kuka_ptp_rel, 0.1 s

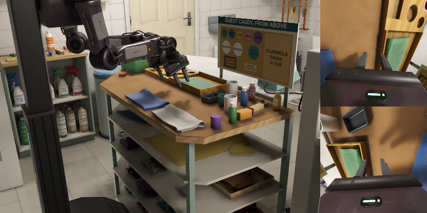R joints 7 -1 -22 86 20 -71 -88, 550 -103 80, 38 0 -92, -92 1 -38, 38. L joints 10 -1 -27 82 20 -71 -83, 555 73 79, 38 0 -92, 92 -1 38, 38. Torso joints 930. Base. Camera -287 -1435 528, 44 83 -34, 88 -48 -4

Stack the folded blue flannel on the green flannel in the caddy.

R: PTP_REL {A1 -0.75, A2 0.32, A3 0.30, A4 1.19, A5 -0.27, A6 -4.05, A7 -0.07}
R: GRIP(40.8)
L: PTP_REL {A1 -0.55, A2 0.03, A3 -0.58, A4 0.90, A5 0.15, A6 -3.61, A7 0.34}
L: GRIP(40.9)
